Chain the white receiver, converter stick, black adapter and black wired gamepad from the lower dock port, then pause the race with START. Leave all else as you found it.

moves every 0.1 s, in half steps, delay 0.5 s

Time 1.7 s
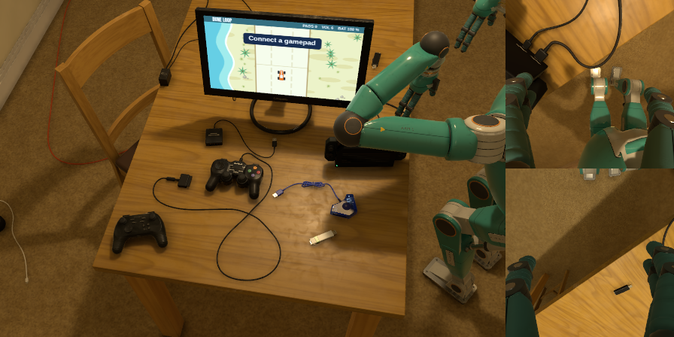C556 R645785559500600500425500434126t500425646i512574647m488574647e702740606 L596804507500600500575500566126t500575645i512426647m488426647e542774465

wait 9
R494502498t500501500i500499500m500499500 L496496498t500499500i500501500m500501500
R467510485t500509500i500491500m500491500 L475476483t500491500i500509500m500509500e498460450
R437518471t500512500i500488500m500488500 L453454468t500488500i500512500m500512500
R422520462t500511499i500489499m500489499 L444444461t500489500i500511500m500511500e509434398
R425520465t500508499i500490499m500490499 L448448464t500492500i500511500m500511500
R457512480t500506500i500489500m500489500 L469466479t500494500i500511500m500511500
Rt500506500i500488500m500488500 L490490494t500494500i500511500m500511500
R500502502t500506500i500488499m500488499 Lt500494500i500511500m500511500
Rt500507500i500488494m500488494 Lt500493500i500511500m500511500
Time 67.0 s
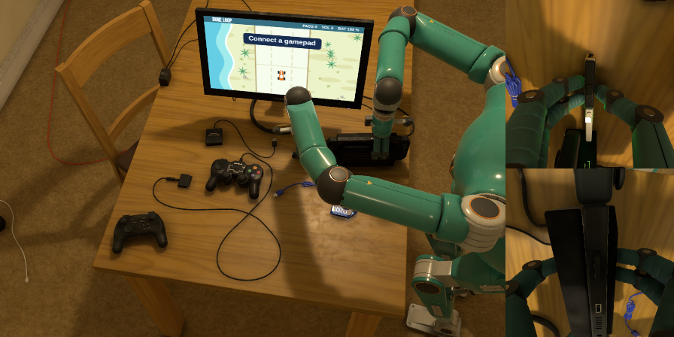C556 R565820484500600500496500400057t500459639i512533633m488533633e588768555 L514832489511599496505504600012t500515645i512486646m488486646e528770420

hold
hold
hold
hold
hold
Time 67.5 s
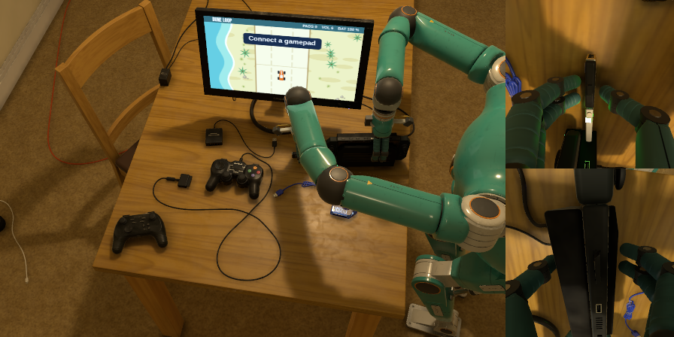C556 R565820484500600500496500400071t500455645i512543645m488543645e588768555 L514832489511599496505504600021t500520645i512481647m488481646e528770420

R500484500 L496486500
R500468500 L492470502
R500454500 L488454501
R500446500t500503496i500496494m500496494 L484446497t500505500i500495500m500495500
R500442500t500508491i500488485m500488485 L466438488t500513500i500487500m500487500
R500440500t500512486i500489486m500488487 L453438478498500498500t500520500i500479500m500479500
R500438500t500510489i500490492m500490492 L445438474t500518500i500482500m500482500
R500438500t500507494i500490498m500490498e504460492 L445440472
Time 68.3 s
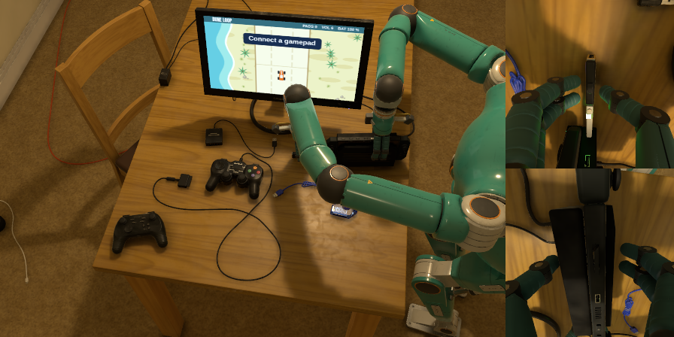C556 R565816484500600500496500400070t500456644i512543645m488543645e588766555 L513829489511599496505504600022t500520645i512481647m488481646e528769420

R500448500i500494499m500494499e504464492 L455450476
R500464498t500503500i500495500m500495500e506464492 L467466485
R500482500t500505501i500497500 L482484493
Rt500505500i500499500m500499500 Li500499500m500499500
Rt500507498i500497498m500497498
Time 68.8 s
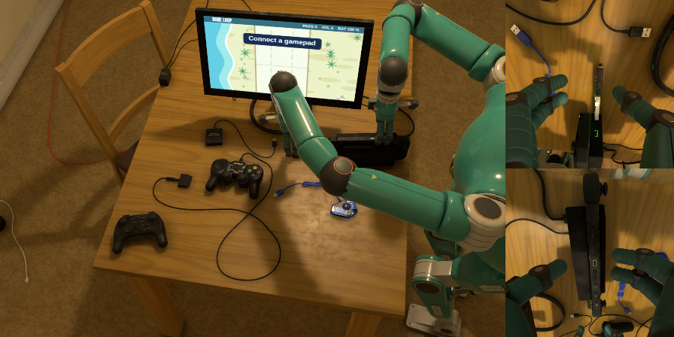C556 R565800484500600499496499400044t500468631i512530631m488529631e589757553 L503813485512599495505504600058t500538645i512463647m488463647e529761421

Rt500500499i500499499m500499499
Rt500503499i500495499m500496499
Rt500499500i500500501m500500501 B496504497
Rt500500501i500501501m500501501 B489511491
B481519485
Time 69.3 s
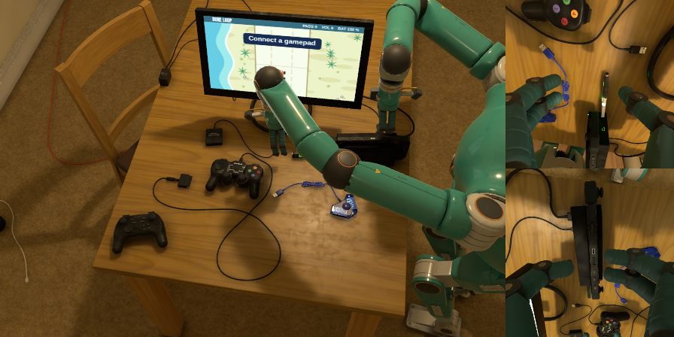C556 R566792484500600500496500400030t500475630i512522631m488522631e590750553 L496805481512599495505504600067t500543645i512459647m488459646e530757423

B476526480
B472531477
B471532476
B472531477
B474527479
